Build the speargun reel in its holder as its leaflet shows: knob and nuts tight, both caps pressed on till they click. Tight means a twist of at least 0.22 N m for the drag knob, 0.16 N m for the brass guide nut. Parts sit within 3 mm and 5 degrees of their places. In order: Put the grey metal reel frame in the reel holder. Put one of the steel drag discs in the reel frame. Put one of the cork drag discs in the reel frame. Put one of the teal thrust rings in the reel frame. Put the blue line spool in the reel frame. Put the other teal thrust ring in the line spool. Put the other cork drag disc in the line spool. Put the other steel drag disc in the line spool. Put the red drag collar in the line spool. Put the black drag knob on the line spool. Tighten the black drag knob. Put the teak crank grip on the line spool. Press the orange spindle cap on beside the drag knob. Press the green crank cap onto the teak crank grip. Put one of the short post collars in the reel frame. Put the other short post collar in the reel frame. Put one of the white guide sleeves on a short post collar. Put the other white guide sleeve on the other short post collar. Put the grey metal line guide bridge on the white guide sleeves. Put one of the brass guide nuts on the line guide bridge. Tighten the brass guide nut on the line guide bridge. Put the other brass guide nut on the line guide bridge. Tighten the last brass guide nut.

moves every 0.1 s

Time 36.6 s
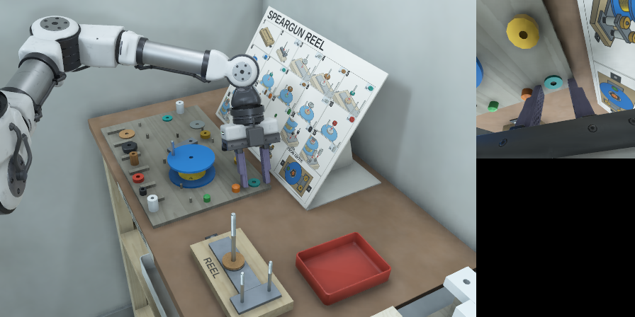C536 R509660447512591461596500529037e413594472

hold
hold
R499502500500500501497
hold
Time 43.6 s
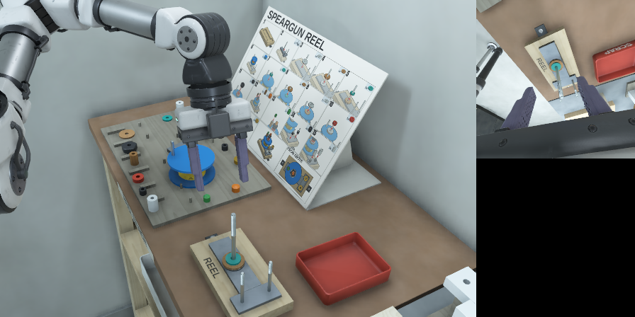C536 R494625403512594468596498529063e406574467

R479509560510499505540
R478509560511500504500
R478509560511499504500
R478509560511499504500
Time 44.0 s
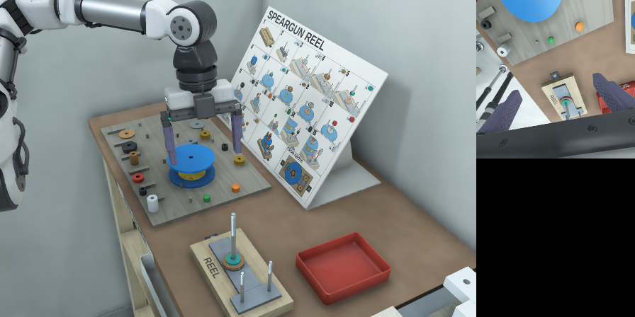C536 R485629430507598484595499530110e394575466

R478510560510499505500e478496493
R479512558510500505500
R481514552510500504500
R488519535507500502500
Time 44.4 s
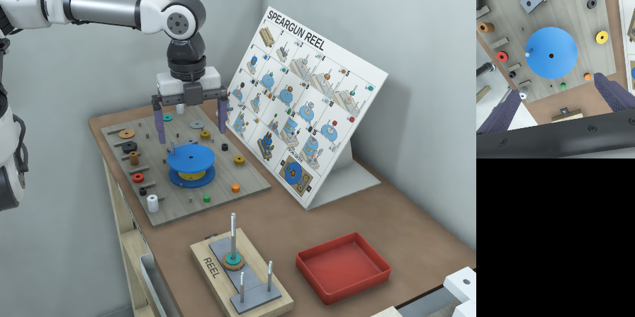C536 R477633453501600497595500530110e386574464

R494521518504499501500
R498516505
hold
hold
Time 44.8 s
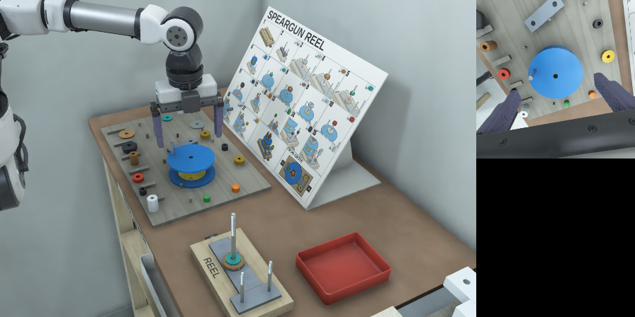C536 R475639458500600500595500531110e385576465

hold
R501511500
R501522500
R500531499
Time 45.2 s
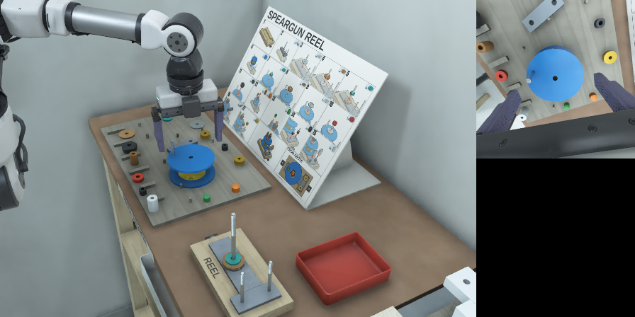C536 R475643458500600500595500531110e385578465

R499532499501500500500
R500527499
R500518500
R500509500
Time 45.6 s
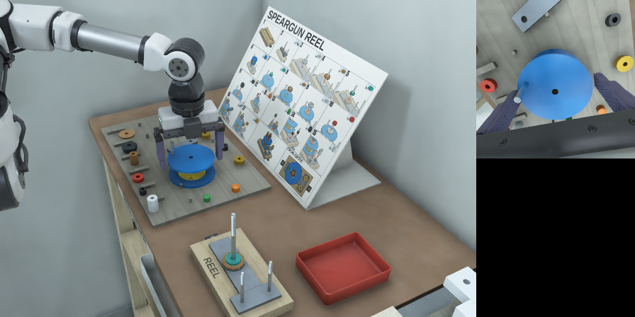C536 R475653458500600501595499531110e386583467

hold
hold
R500500500500500500460
R500500500500500500460
R500500500500500500460
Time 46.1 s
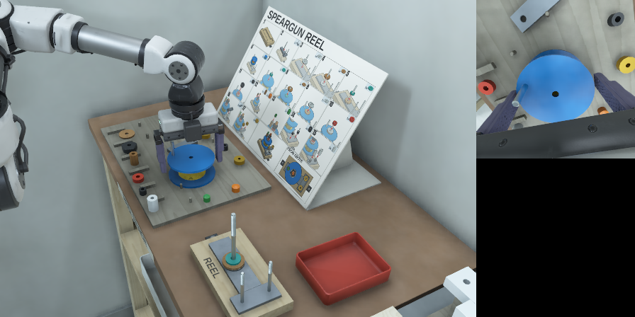C536 R475655458500600501595499531105e386583467

R500500500500500500460
R500500500500500500490
R500500500500500500490
R500500500500500500490
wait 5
R500488500
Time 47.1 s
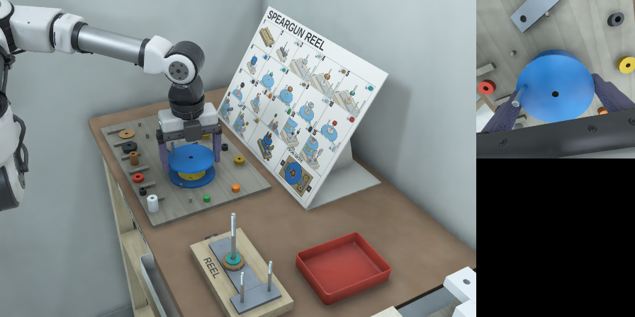C536 R475655458500600501595500531100e386583467

R501475498500501500500
R507465488500506500500
R514464475500512500500
R522467462500517500500
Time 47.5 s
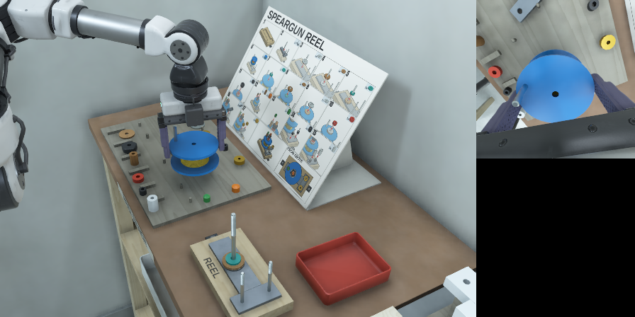C536 R479641451500600501598499520100e388578466

R526472456500520500500
R527475452500522500500e542497506
R527475452500522500500e545505508
R527475451500522500500e548503505
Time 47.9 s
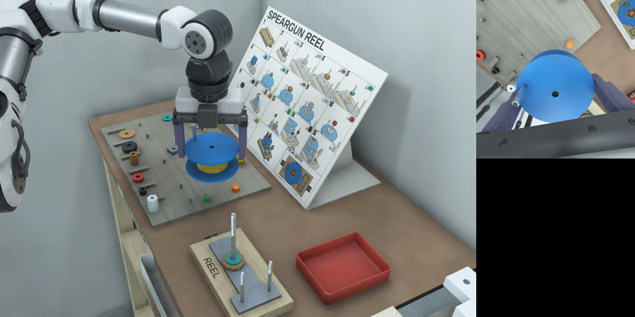C536 R488632434500600501600500494100e404576468

R528475452500522500500e550493498
R528475452501522499500
R527475452500522499500
R525477456500520499500
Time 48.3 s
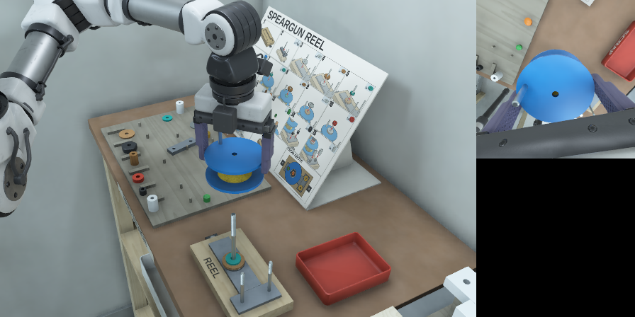C536 R498622414501600502593499464100e424572465

R522482461500518500500
R516493473500512500500
R509504484500507500500
hold
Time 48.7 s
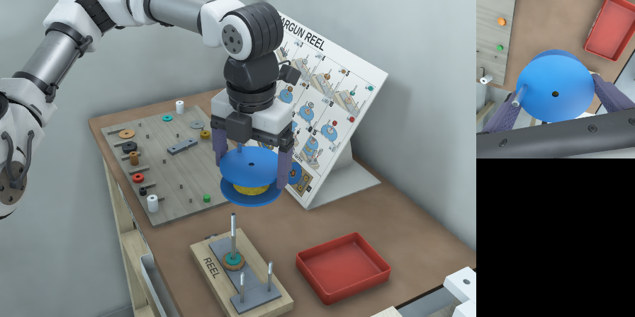C536 R505619402502600502585500447100e437570461

R500503498
R500500500
hold
hold
R495501493499501500500
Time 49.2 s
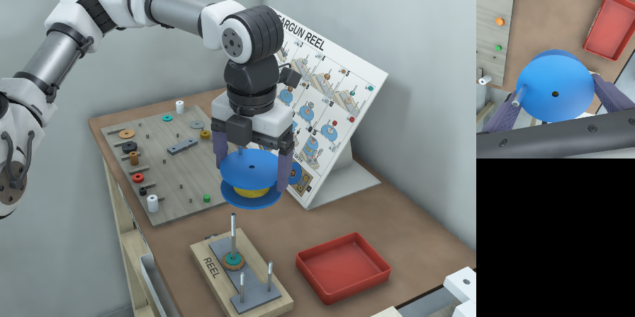C536 R505620401502600502585499447100e437570461

R490503484
R487504479499501501500e508506500
R488505479e512513502
R489506481e512513501
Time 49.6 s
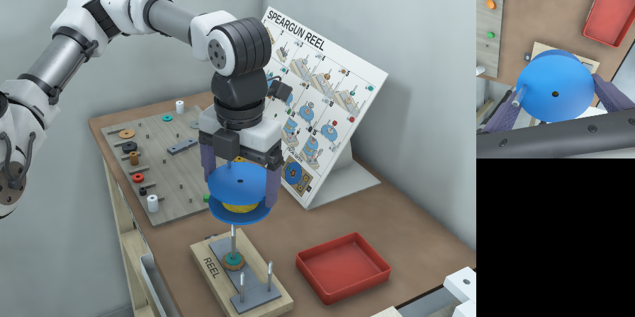C536 R500622394501600500584499446100e440573461

R491507484499500501500e508507500
R494507490
R498507496
R500505500
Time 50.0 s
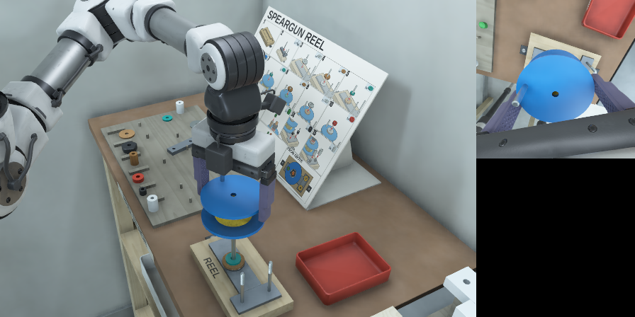C536 R498625390500600500584500446100e442575461

hold
hold
hold
R500511500
R500523500
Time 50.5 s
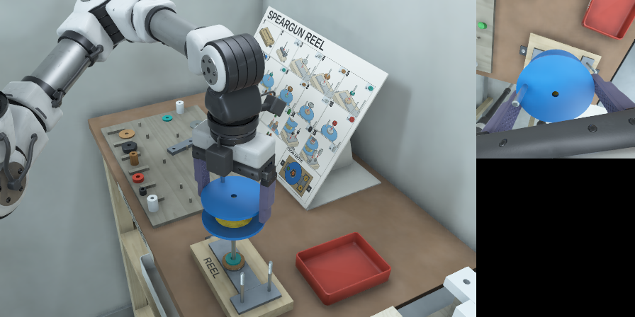C536 R498625390500600500584500446100e442576462

R499534499
R500537500
R500538500
R500534500
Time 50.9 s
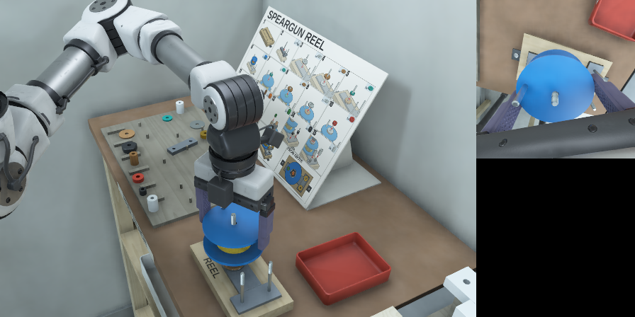C536 R498641390500600500584500446100e444582463

R499525500
R500515500500500500514
R500507500
hold
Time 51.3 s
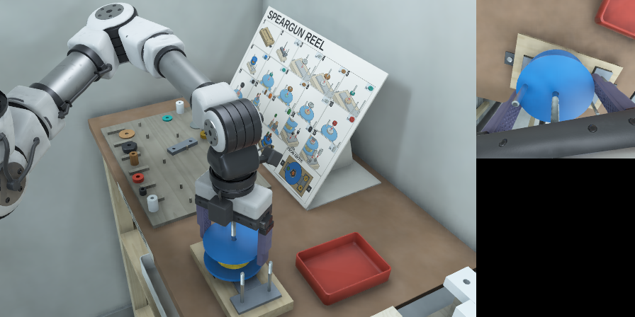C536 R498648390500600500584500446100e445585464

hold
hold
hold
hold
R500486500
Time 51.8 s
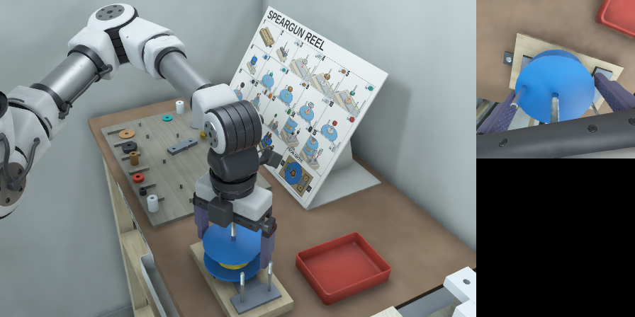C536 R498648390500600500584500446110e445585464

R500471500
R500456500
R500451502500500500460
R497457510500500500460
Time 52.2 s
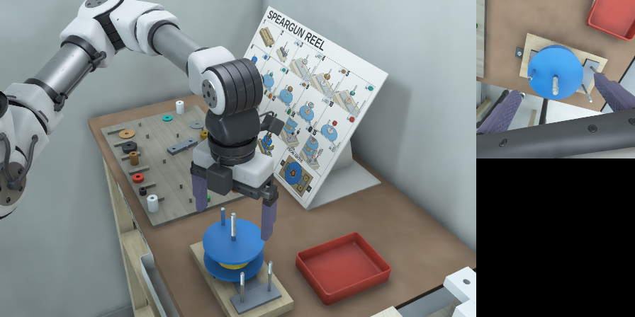C536 R498633390500600500584500446110e443579463

R492470521500499500460
R486488537500497500500
R481501550500496500500
R479509558500495500460
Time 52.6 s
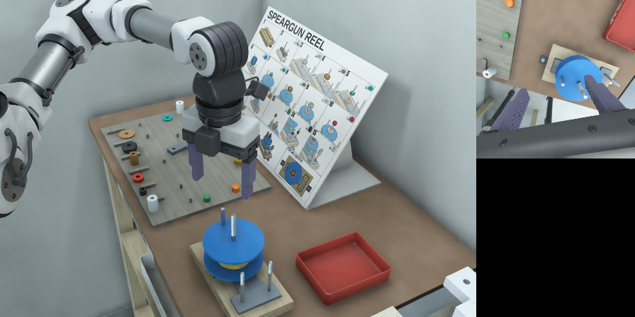C536 R492627407501600499586499449076e429579467

R478510559500495500460
R478510559500495501467
R478509559501495501500
R478509559501495500500
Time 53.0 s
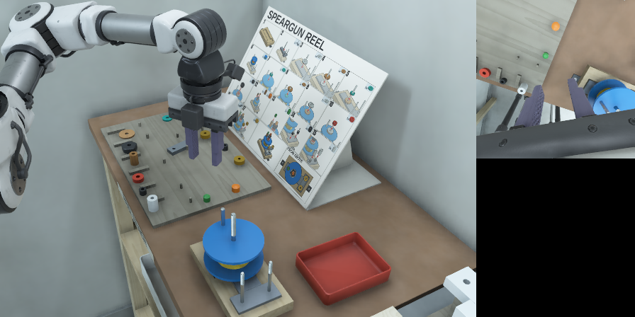C536 R484631431500600499589500455037e407588471

R478509559501495500500e453502494
R478509559500495500500e454495491
R478509560501495500500e461495490
R478509559501495500500e468505492
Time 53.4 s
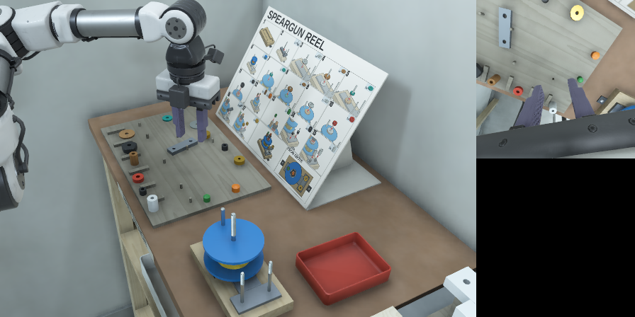C536 R476634455500600500592499462037e388588469

R478510559501495500500e475512494
R478510559500495500500e480512495
R478509559500495500500
R478509559501496501500
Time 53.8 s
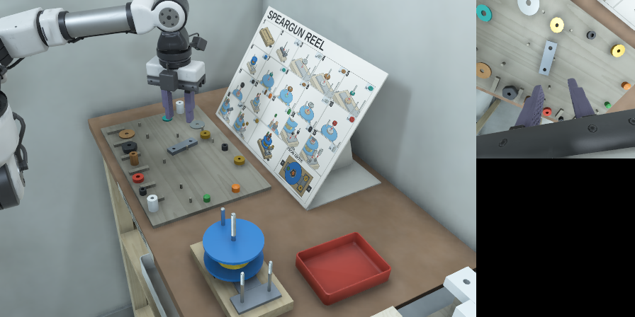C536 R467638479501600499595499468037e379593467

R479509559501496501500
R479510559501495500500
R479510558501495500500
R479512556501495500500
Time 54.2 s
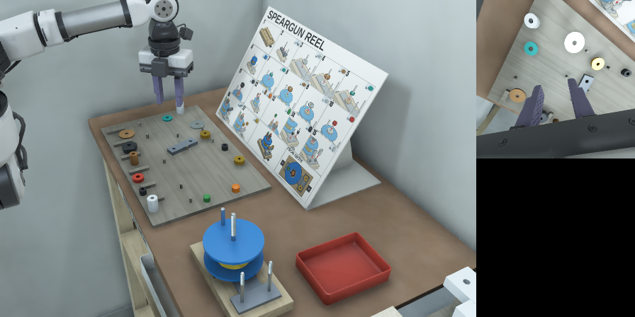C536 R459642503500600499597500474037e377595466

R482514551501496500500
R489519534501497500500
R495521517
R500515505
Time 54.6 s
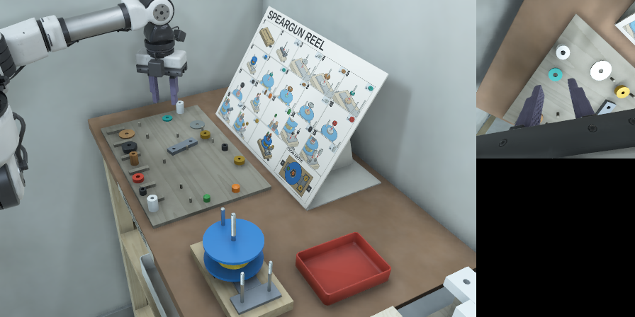C536 R455648515500600500597500477037e378599467

hold
hold
hold
hold
R500513500
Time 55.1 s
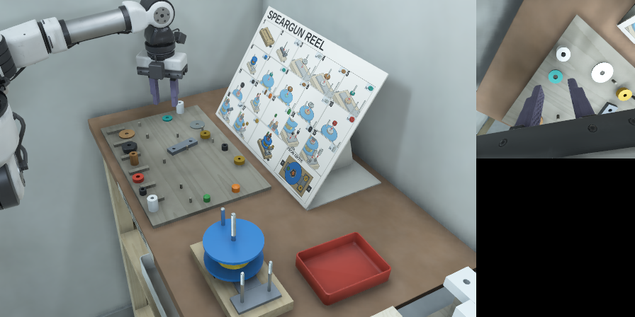C536 R455650515500600500597500477037e378600467

R501526500501500500500
R501530500
R500522500
R500512500
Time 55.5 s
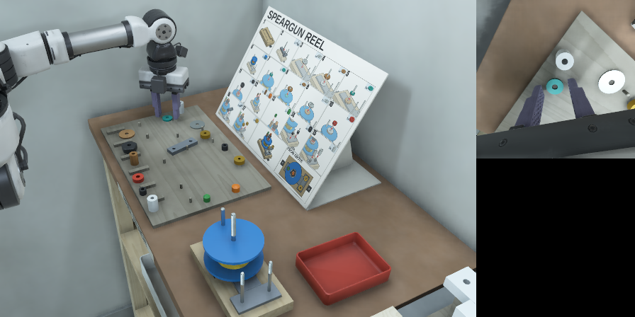C536 R455660516500600501597500477037e378604467

hold
hold
R500500500500500500497
hold
hold
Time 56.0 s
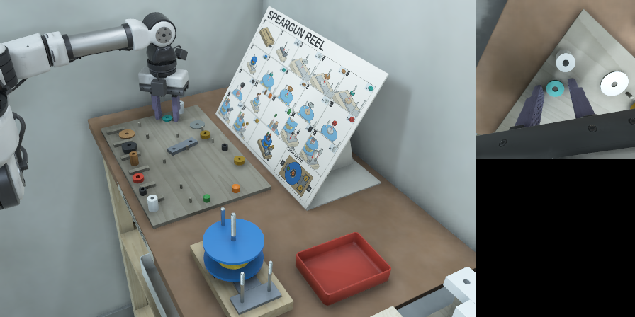C536 R455661516500600501597500477034e378605467

hold
R500500500500500500497
hold
R500500500500500500497
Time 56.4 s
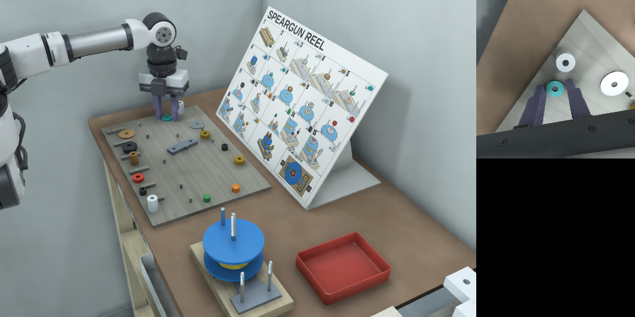C536 R455661516500600501597500477028e378605467

hold
R500500500500500500497
hold
R500500500500500500497
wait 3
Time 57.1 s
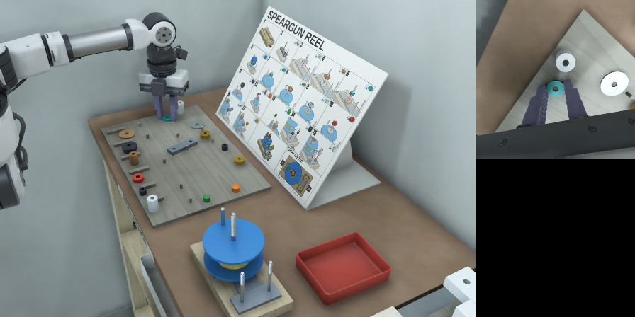C536 R455661516500600501597500477026e378605467

R500486499500500500490
R502473496500500500490
R507467482500500500490
R514471465
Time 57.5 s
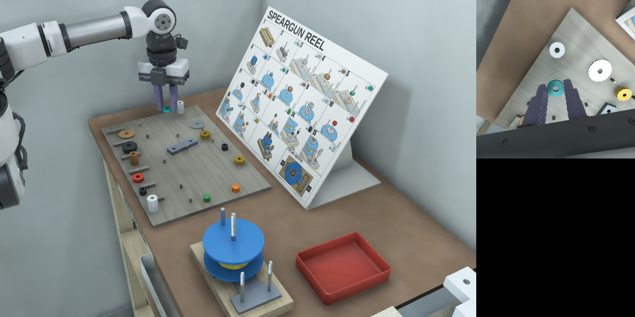C536 R457651511500600501597500477025e377600467

R519478451
R522483443e499494499
R524486440
R524486440
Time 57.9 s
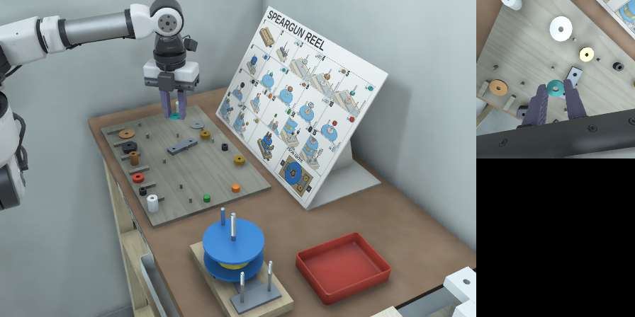C536 R465644488500600502597500477025e377597466

R524486439
R524486439
R524486439
R524486439
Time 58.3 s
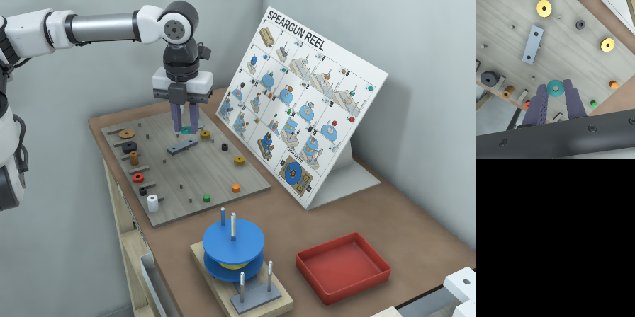C536 R474638464500600502597501477025e383592468

R524486439
R525486440
R525486440498501500500
R524486439
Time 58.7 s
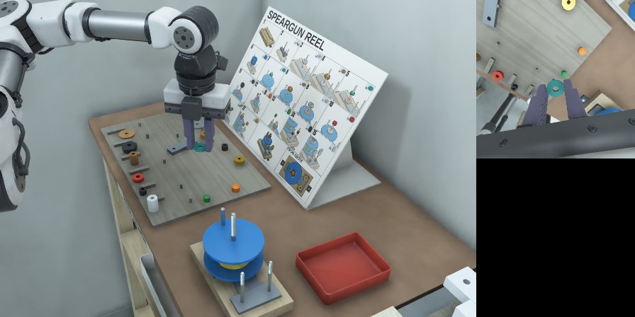C536 R483633439500600501597500477025e396586470

R524486439
R524486439
R524486440
R523486441
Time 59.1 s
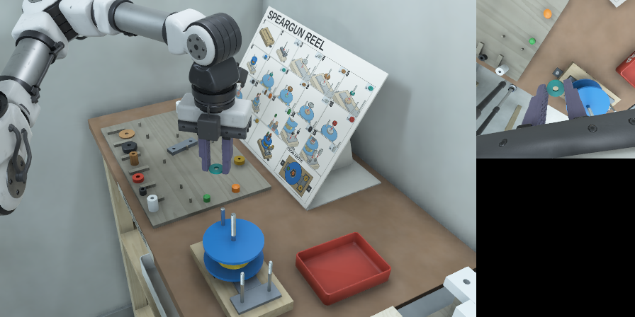C536 R492627414500600501597500477025e416577468

R523487443
R521489447e552488485
R515498461e542504491
R509507477e527512497
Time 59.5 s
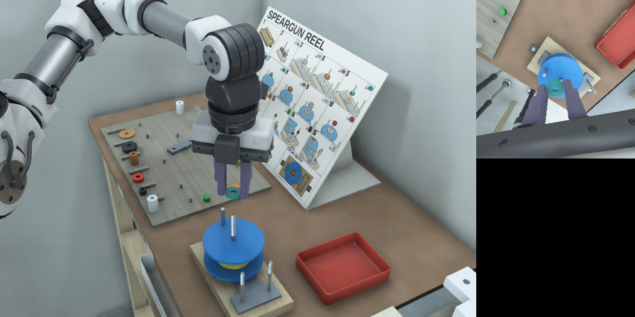C536 R498625395500600500597500477025e437573463

R504509491
hold
hold
hold
hold
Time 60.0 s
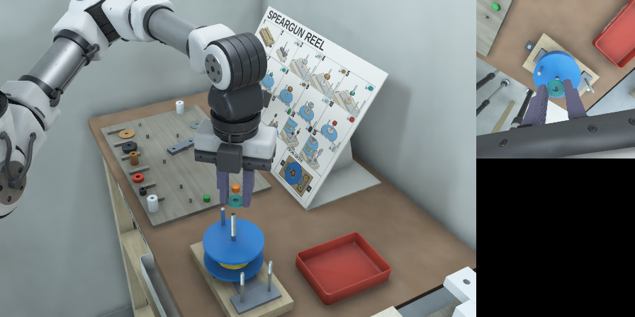C536 R499626394500600500597500477025e440575463

R498504493501500499500
R497509487502500499500
R497511489
R499510496
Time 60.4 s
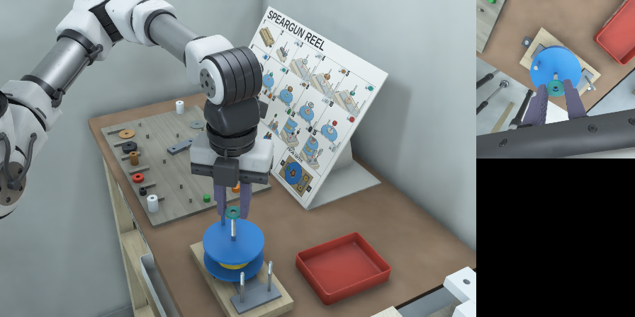C536 R498630391501600502597499477025e442574461

hold
R500502500
hold
hold
R500510500
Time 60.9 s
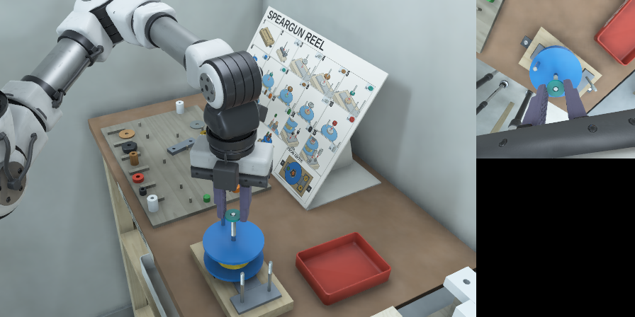C536 R498631391501600502597499477025e442575462

R500520500
R500526500
R500525500
R500520500
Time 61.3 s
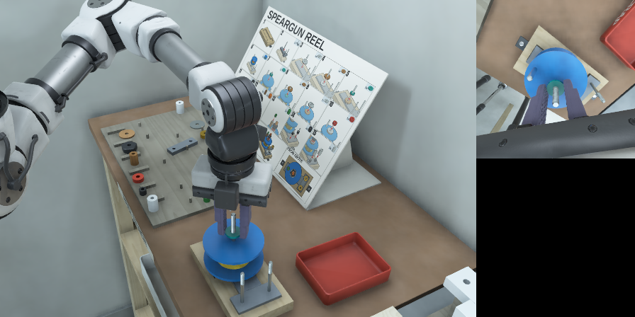C536 R498641391501600502597500477025e443579462

R500514500500500500515
R500507500500500500507
hold
hold
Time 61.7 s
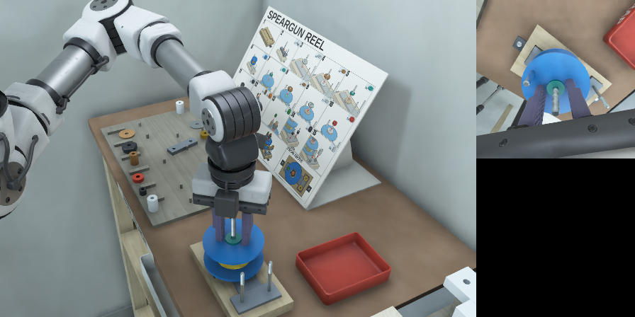C536 R498643391501600502597500477032e444580463

hold
hold
R500487500
R500472501
R500459502
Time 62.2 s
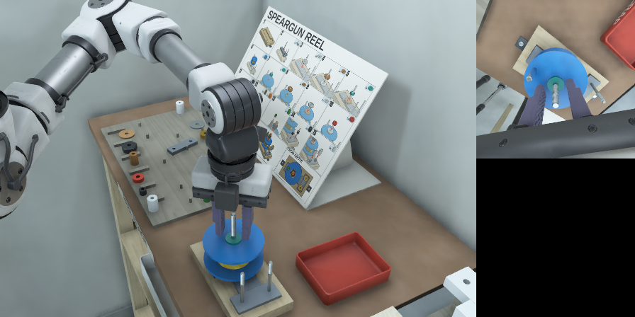C536 R498638391501600502597499477032e443578462

R497456505500499500517
R489469517500496500500
R479487532500493500500
R471502544500492500500
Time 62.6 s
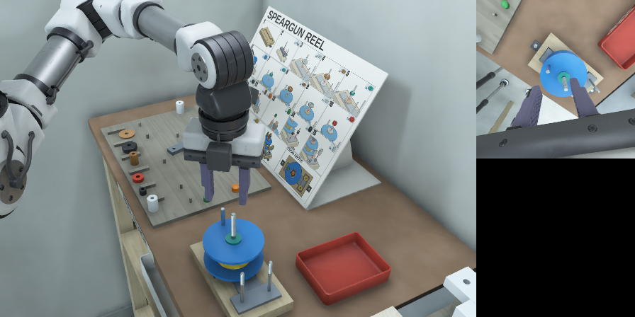C536 R494626397501600502598499481049e433574464

R468508550500491500500
R466510552500490501500
R465510553500489501500
R466510553500490500500
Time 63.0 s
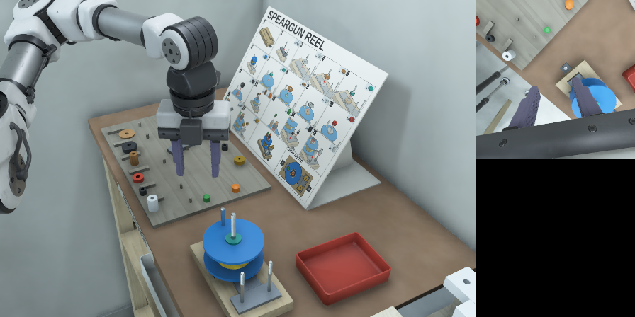C536 R481629418501600501600499495049e407581470

R466510553500490500500
R466510552500490501500
R466510552500489501500
R466510553500490500500e447511483
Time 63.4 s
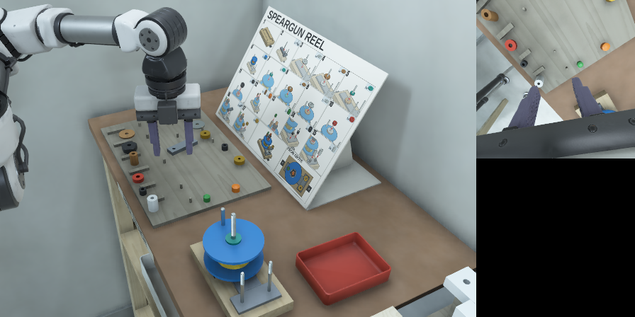C536 R468633440500600501600499509049e383590468

R466510553500490500500e450498478
R466509553500490500500e457498478
R465509553500489501500e466504481
R466510553500489501500e471509484
